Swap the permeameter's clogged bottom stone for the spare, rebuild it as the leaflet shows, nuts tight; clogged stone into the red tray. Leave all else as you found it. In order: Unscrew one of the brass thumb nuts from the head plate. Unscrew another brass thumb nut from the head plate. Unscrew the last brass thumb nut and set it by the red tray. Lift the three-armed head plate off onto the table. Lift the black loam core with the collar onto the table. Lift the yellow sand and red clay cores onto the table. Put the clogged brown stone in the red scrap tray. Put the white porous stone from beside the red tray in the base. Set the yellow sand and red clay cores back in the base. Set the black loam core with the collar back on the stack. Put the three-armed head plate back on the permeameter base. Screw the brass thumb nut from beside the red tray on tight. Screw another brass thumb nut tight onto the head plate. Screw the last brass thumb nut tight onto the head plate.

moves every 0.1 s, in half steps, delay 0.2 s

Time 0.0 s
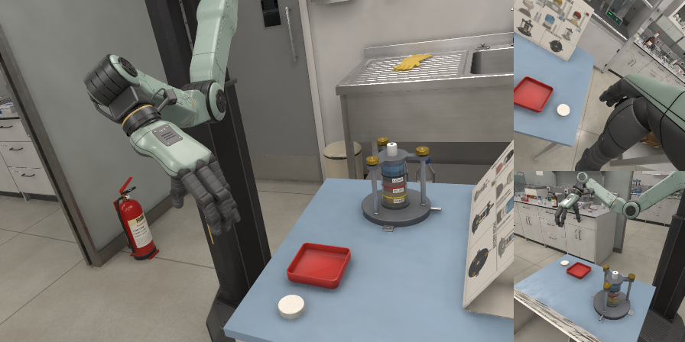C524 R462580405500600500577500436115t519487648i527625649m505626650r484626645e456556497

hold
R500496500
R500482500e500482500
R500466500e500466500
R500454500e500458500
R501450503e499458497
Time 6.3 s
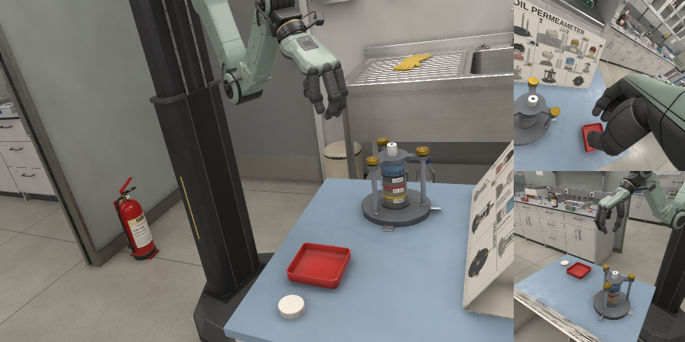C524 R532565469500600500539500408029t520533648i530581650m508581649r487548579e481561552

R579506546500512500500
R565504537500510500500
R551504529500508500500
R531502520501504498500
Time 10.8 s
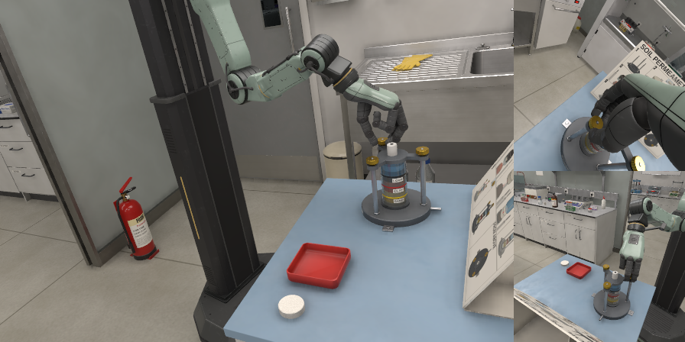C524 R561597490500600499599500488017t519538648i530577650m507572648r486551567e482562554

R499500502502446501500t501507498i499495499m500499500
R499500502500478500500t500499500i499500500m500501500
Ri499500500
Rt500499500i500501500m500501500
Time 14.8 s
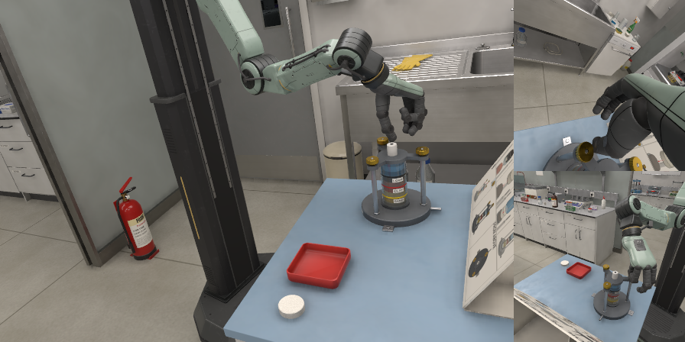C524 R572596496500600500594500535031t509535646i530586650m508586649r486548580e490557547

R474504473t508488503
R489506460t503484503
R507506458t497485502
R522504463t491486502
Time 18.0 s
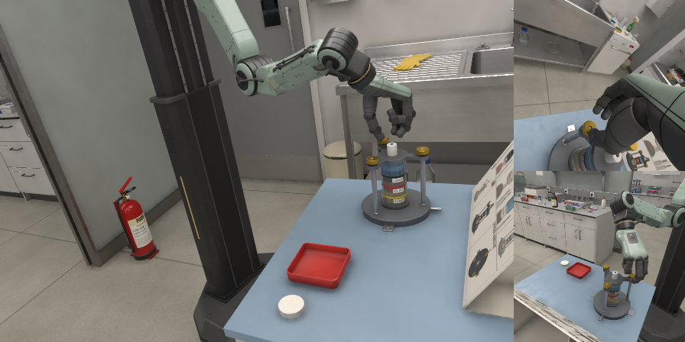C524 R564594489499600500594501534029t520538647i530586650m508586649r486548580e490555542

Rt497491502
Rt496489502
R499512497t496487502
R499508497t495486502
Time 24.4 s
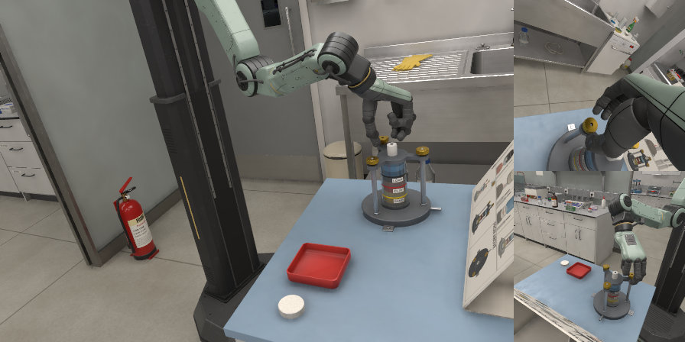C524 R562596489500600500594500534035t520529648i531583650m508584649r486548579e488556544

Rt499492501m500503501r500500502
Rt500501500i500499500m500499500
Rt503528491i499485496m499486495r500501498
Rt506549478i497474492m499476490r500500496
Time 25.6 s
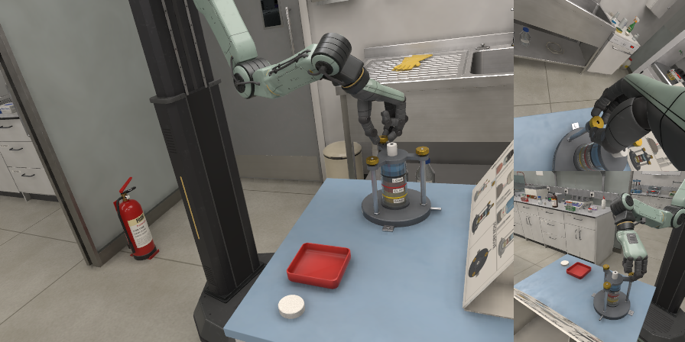C524 R561595490500600500594500534016t519540647i531577649m507575647r486549574e487556544

Rt505529488i497485495m499487495r500501497
Rt504523492i498488496m500490496r500501497
Rt503517495i498491497m500493498r500501497
R502492501t502514496i499492498m501495499r500501497
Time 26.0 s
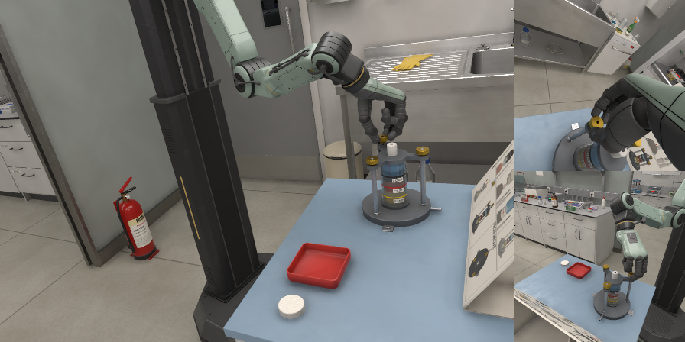C524 R561595490500600500594500534017t520539647i531577649m508575648r486550570e487556544

R501482503t502514496r500501498
R501474503r500501499
R500472500t503516496m500494498
R500482500t503517495i498491497m500493497
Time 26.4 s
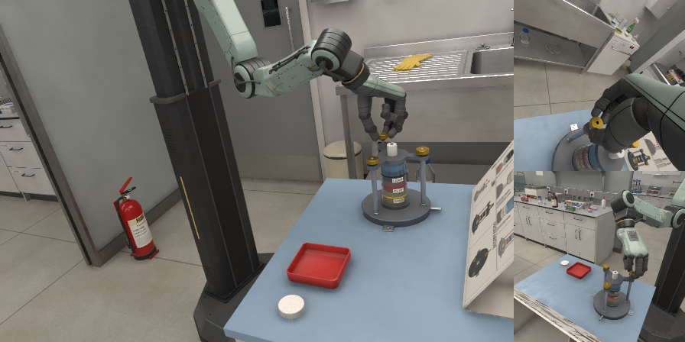C524 R561592490500600500594500534018t520539648i531577650m508576649r486551568e488556544

Ri498490497
Rt502516495
Rt502515495i498491497
R497500501
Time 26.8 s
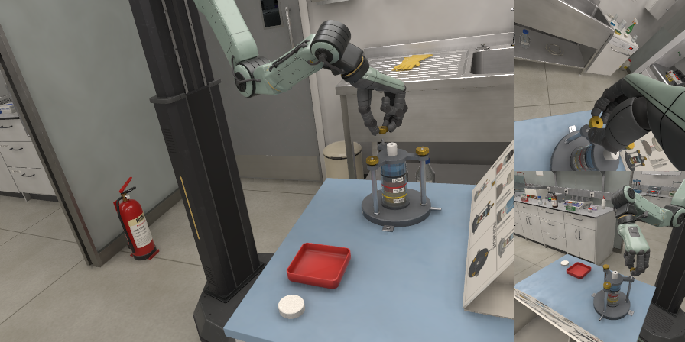C524 R561589490500600500594500534018t520539648i531577649m508575649r486552568e488556543

R491502512
R482508525500498500500
R473530539500494500500t502519494i498490497
R469554544500492500500i498489497m499492497
R468572546500492500500t502520493
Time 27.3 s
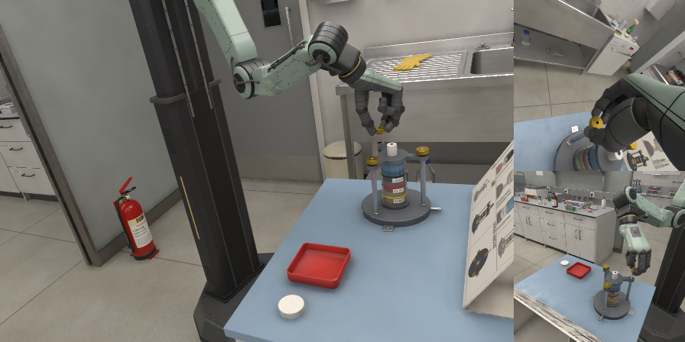C524 R559591494500600500593500535018t520539648i531577649m508575649r486552568e485559548

R469582544500492500500
R473588539502492501500
R477590532500492500500t502518494
R482586525500492500500
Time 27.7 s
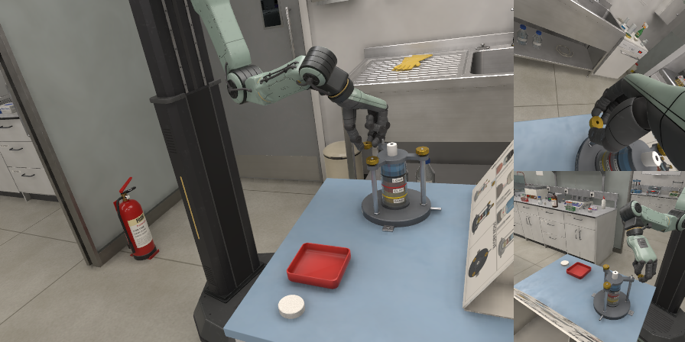C524 R551610505500600500591500542018t520539648i531577650m507575649r486552568e478564558

R487580519500494500500
R492568510500494500500
R496558505
R499542502498498499500
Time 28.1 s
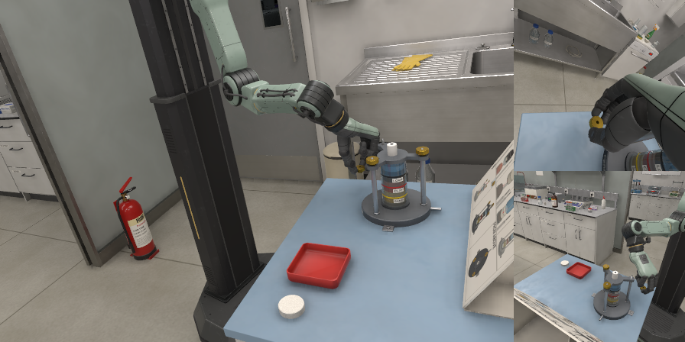C524 R548628509500600501588500547018t520539648i531577650m507575649r486552568e476565561

R499528502
R499514502
hold
hold
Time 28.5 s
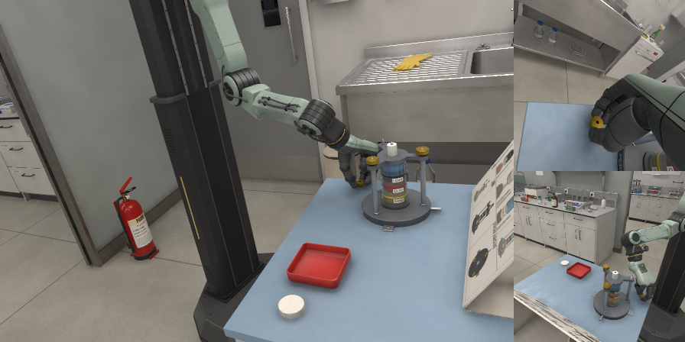C524 R548634509500600500588500548018t520539648i531577650m507575649r486552568e476565560

hold
Rt501509498i499495499m500496499
R500502500500498500500t500501500i500500501m500499500
Rt500499500i500501500m500501500
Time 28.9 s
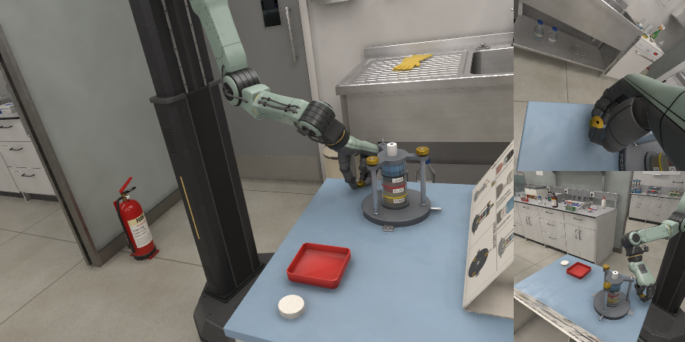C524 R548634509500600500588500547018t520539648i531577650m507575649r486552568e476565561

hold
Rt500500499i500501499m500501499
R500498500t500500499i500501500m500502500
R500480500500502500500t500495500i500505500m500506500r500500501
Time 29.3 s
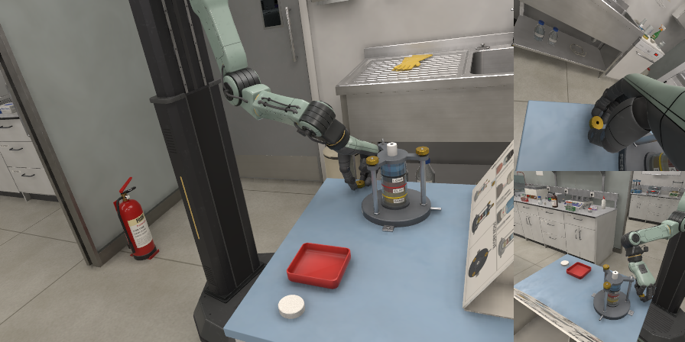C524 R548635509500600500588500548022t520537648i531579650m507577649r486552568e476565560

R500462500500506500500t500492501i500506500m501508501r500498505
R500460500500518500500i500504500m501505501r500497508
R500466500500530500500i500501500r500497508
R501468498500536500500r500499506
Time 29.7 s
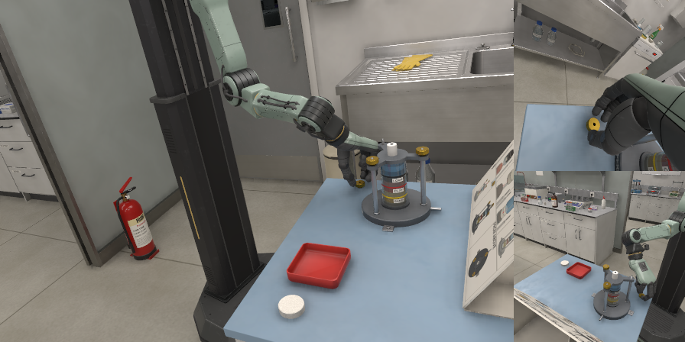C524 R548629509500600500589500545033t520532648i531584650m508583649r486550570e475565563

R501468498500538500500r500500504
R501468498500538500500r500500503
R501468498500536500500
R499468497500536500500
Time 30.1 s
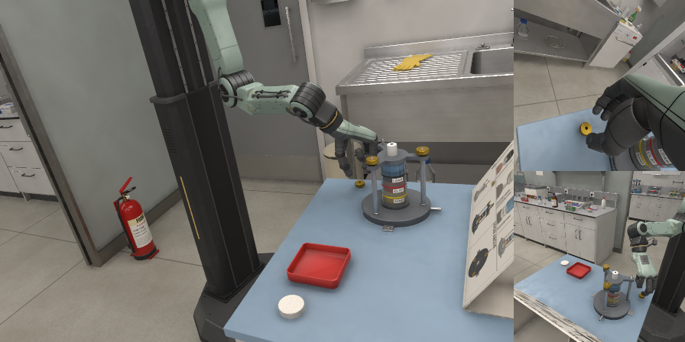C524 R548622509500600500598500519036t520529649i531584650m508584650r486548578e470567570

R500466496500536500500
R501468496500536500500
R501468496500536500500
R500470496500536500500
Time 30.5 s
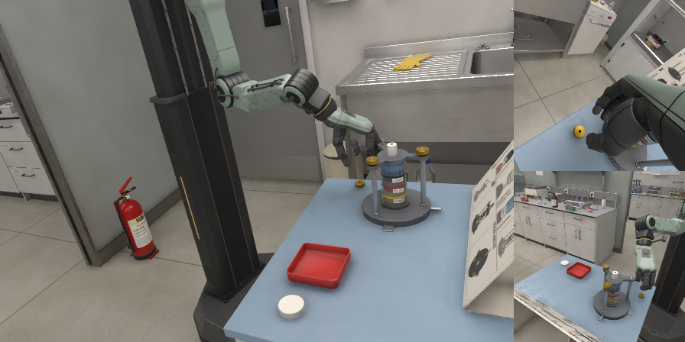C524 R548615508500600500600500491036t520529649i531584650m508584650r486548579e467568575

R501468492498536499500
R501468492500536500500
R499468491500536500500
R500470489500536500500
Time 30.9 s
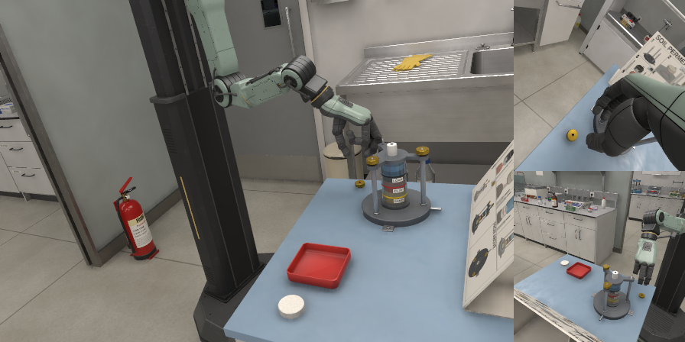C524 R548608507500600500593500463036t520529649i531584650m508584650r486548579e465569578

R502470490500536500500
R502470488499538502500
R501470485497538501500
R499472485498536499500
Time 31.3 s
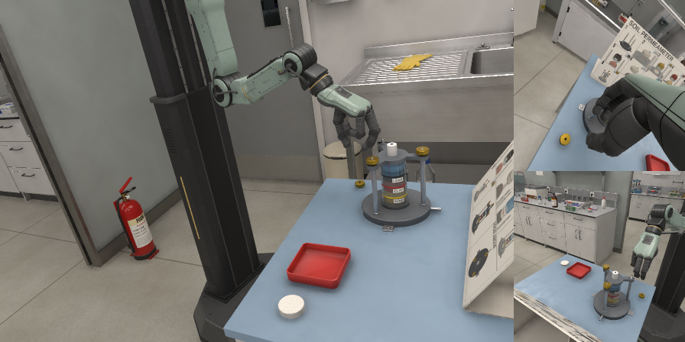C524 R548601504500600501579500439036t520529649i531584650m508584650r486548579e465569579

R500472483500536500500
R500474483502536501500
R502474482500536500500
R502476477499536502500
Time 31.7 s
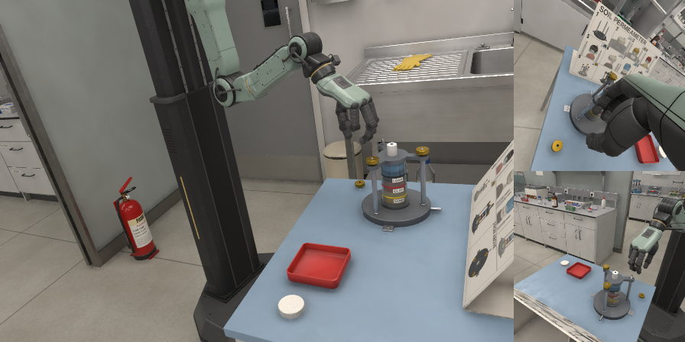C524 R548594500500600501556500417036t520529649i531584650m508584650r486548579e468568577

R500478477499536502500
R501478475500536500500
R501480475500536500500
R501484473499536502500
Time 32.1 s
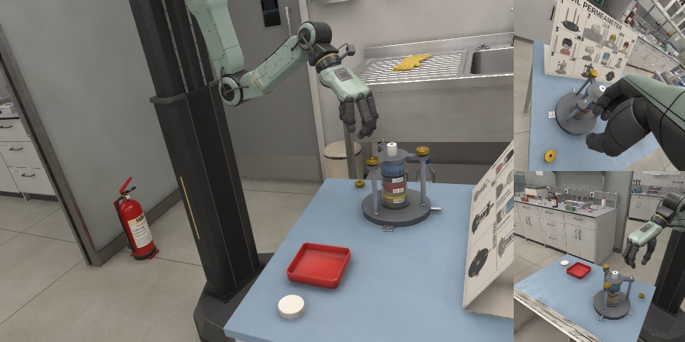C524 R548589495501600500530500405036t520529649i531584650m508584650r486548579e474567573

R502486471499536502500
R502488471499536502500
R500490470500536500500
R501492468500536500500
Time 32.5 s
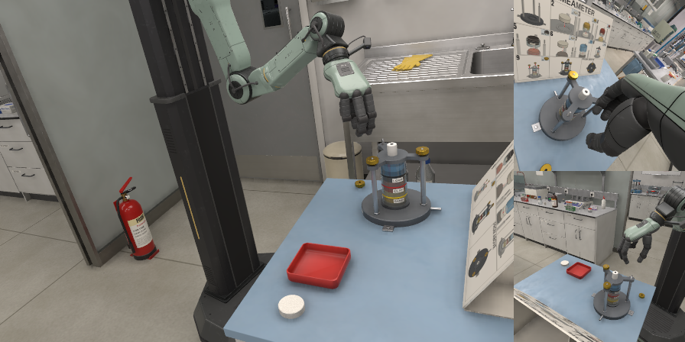C524 R549586490500600500506500400036t520529649i531584650m508584650r486548579e482565567

R499494468499538502500
R501496468499536502500
R501500468500536500500
R502502467500536500500
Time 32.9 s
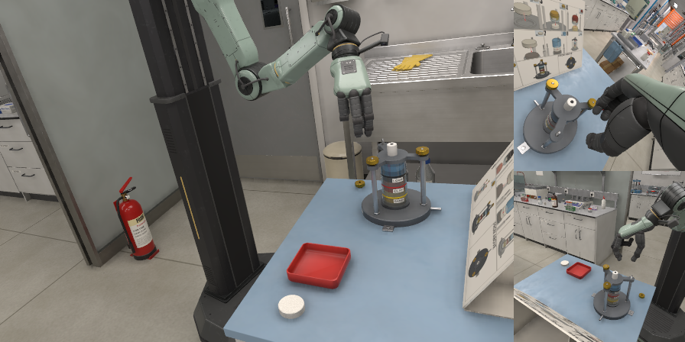C524 R548585483500600500477500403036t520529649i531584650m508584650r486548579e490561561

R501504468500536500500
R501506468500536500500
R501508468499536502500
R500508470499538502500
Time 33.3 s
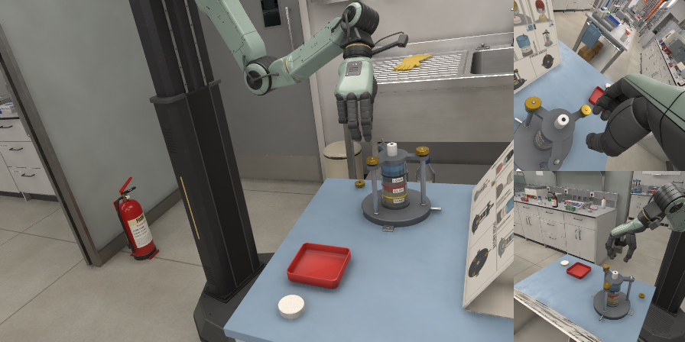C524 R549585476501600500451500413036t520529649i531584650m508584650r486548579e497557554

R500510470500538500500
R500514470500536500500
R501520475500534500500
R501526481500530500500
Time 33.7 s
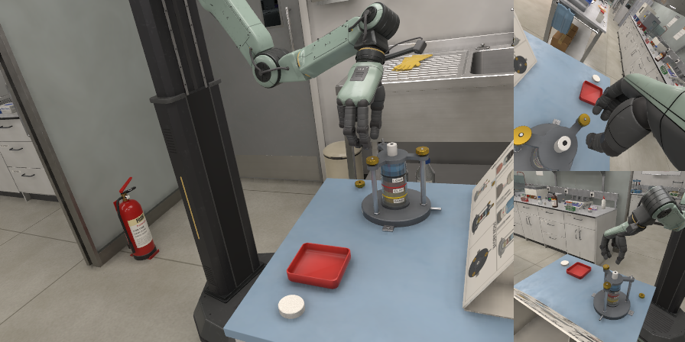C524 R549588468500600500426500433036t520529649i531584650m508584650r486548579e505550546

R500530487500526500500
R500532494
R501528498498504499500
R499518502
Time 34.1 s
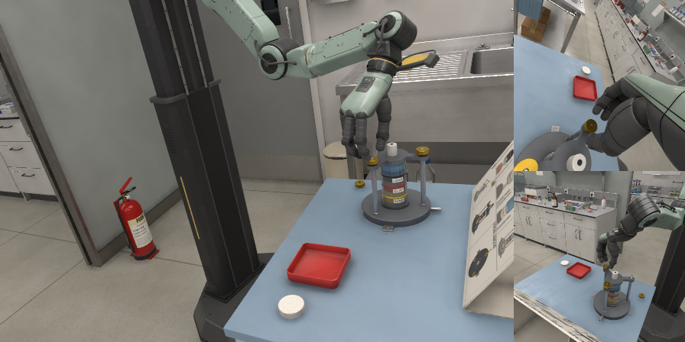C524 R549595465500600500415500447036t520529649i531584650m508584650r486548579e509545541

hold
hold
Rt500501500i500499500m500499500
Rt500505500i500496500m500496500
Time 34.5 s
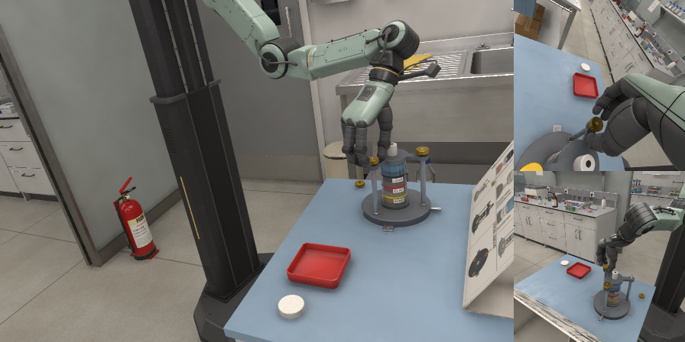C524 R549597465500600500415500448036t520529649i531584650m508584650r486548579e508546542

Ri500492500
Ri500496500m500496500
Rt500504500i500496500m500496500
Ri500496500m500496500
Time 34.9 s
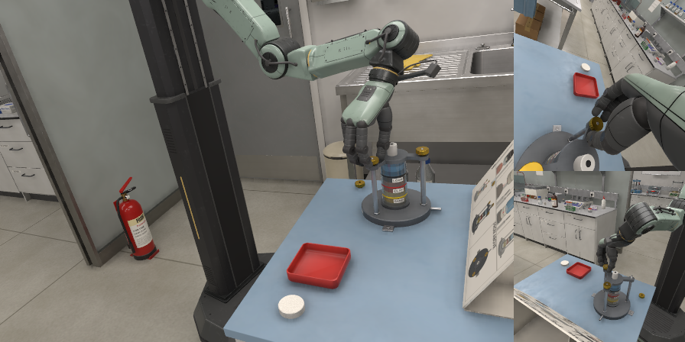C524 R549597465500600500415500447026t520533649i531578650m508579650r486548579e508546542

Rt499504500m500496500
Rt500508498i499496499m500497499
R500500500t503529489i498487495m499488494r500501497
Rt506544479i496479491m499480490r500500496
Rt505538483i497481493m499483492
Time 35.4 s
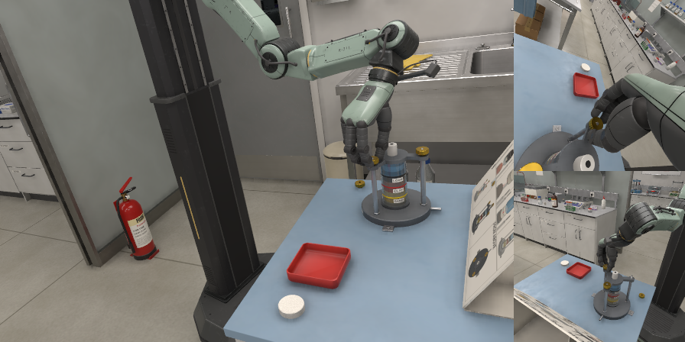C524 R549597465500600500415500447020t520537648i531576650m508575649r486548579e508546542

Rt504536484i497480493r500500497
Rt504533487i497481494m499485494r500500497
Rt503526490i497485495m500489496r500500497
Rt502523492i497488496m500491497r500501497
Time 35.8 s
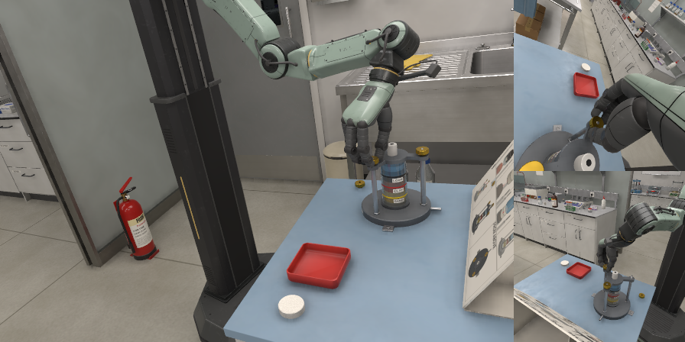C524 R549597465500600500415500447017t520539648i532576650m507574648r486549574e508546542

R498498499500494500500t502521493i498489496m501492497r500501497
R498498499500466500500t502518494i498490497m500493497r500501497
R498500499500436500500t501516495m500494498r500501497
R498500499500422500500m500494498r500501497
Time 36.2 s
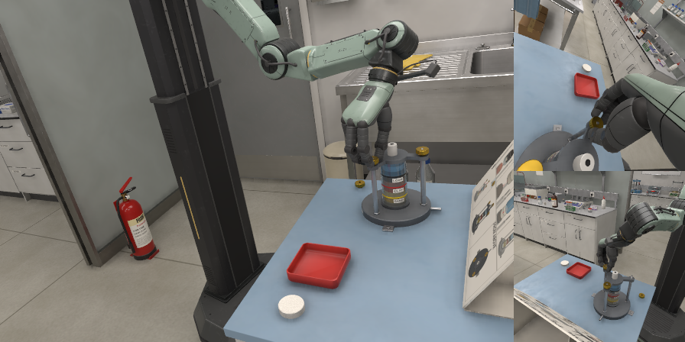C524 R549597465500600500421500438018t520538648i531576650m508574649r486550571e506548544

R498500499500420500500t502520493i498488496m500493497r500501498
R498500499500420500500t502522493i498487496m500492497r500501499
R498500499499422497500t501523492
R499500497499426497500t501524492i498486496
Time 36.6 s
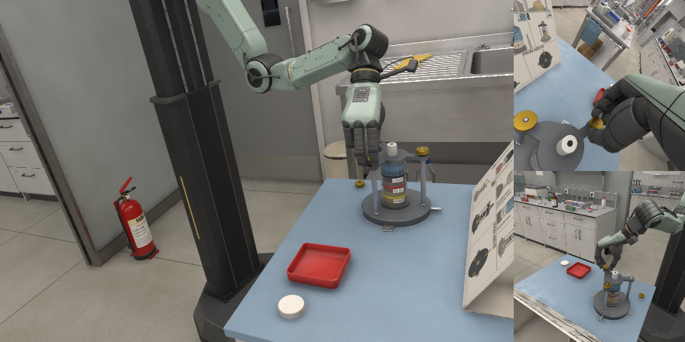C524 R549597465499600501470500405018t521538648i531576650m507573649r486551568e493558553

R499500497501430498500
R501500498500432500500
R501500498499434497500t500522492
R501500498501434498500t500520493i498488496m501494497
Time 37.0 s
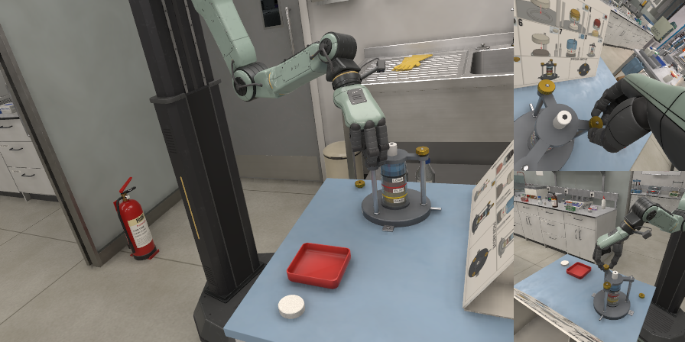C524 R548597465499600500523500403018t520538648i531576650m507573649r486551568e484562556

R501498498501452498500t500510497i499494498m500497499
R500500500501478498500t501500500i499500500m499500500
R502500501t501500500i500501500m499500500
Rt500499500m500501500
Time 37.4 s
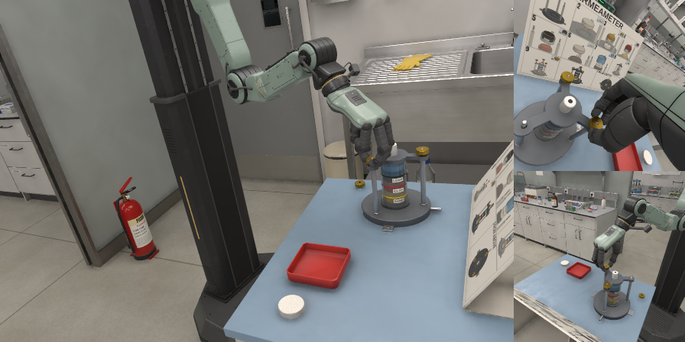C524 R548597465500600500555500417019t520537648i531577650m507573649r486551568e480563555

Ri500501500m501501500
Rt500499500i500501500m501502500
Rt500495500i500505500m500506500r500499501
Rt500491500i500508500m501512500r500498506
Rt499491500i500506500m501511500r500497508
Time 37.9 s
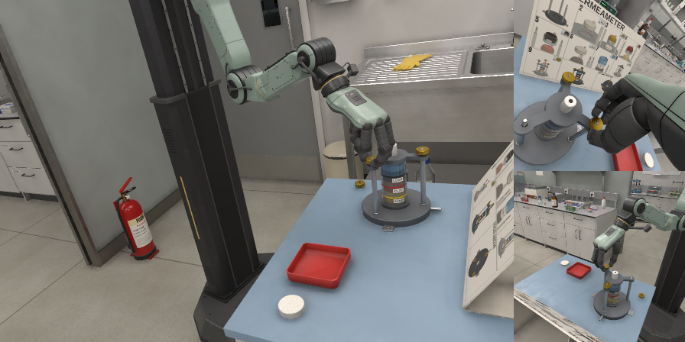C524 R548597465500600500555500417025t520534648i531579650m507576649r486551568e480562555

Rt499495500m501506501r500498508
Rr500499506
Rr500500504
Rt500501500m500499500
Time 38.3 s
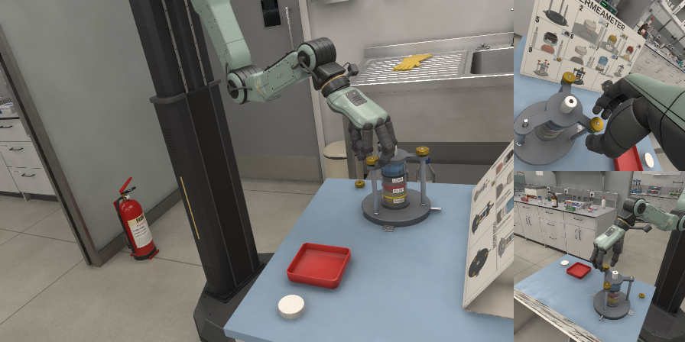C524 R548597465500600500555500417041t519526648i531585650m508586650r486548578e480562555

hold
Rr500500501
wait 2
R511498500
R528496500
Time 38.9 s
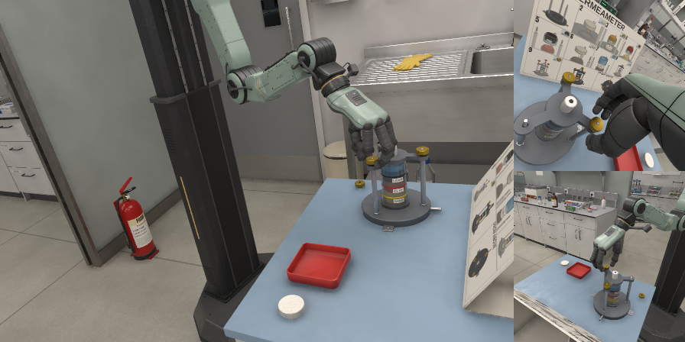C524 R549597465500600500555500417040t520527648i531585650m508586650r486548580e480562555

R522496491
R500498483
R482500474
R478498466
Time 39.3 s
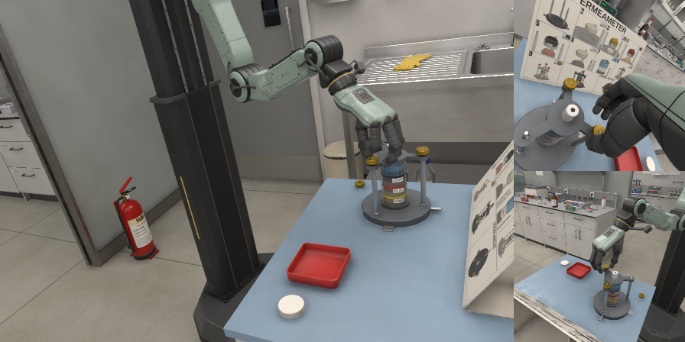C524 R551596463500600500555500417042t521524649i531585650m508586650r486548580e482561553

R491498460t497505500
R513498458t497508499
R531500469t499510499
R541500487t503511499
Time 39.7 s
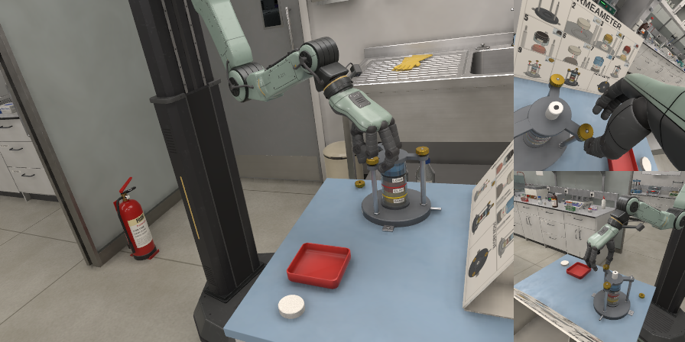C524 R550596455500600500555500417045t515521649i531585650m508586650r486548580e484559548

R539498515t506509500
R531498537t507504500
R510500542
R489502536t503496501
